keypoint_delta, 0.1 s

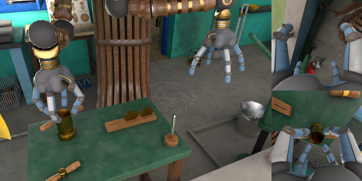R -272 484 618, 0 100 0, -100 0 -5, 73, tips 0 -46 179, 46 -1 179, 0 46 179, -46 0 179. L 358 424 835, 7 99 -12, -100 6 -5, 195, tips 0 110 179, 110 0 179, 0 -110 179, -110 0 179. Base. Camera 609, 0 54 84, 100 -1 0

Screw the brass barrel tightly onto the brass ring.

R500496500497500535502500468t500500500i500501500m500501500r498500500 L500500500500501499500501499
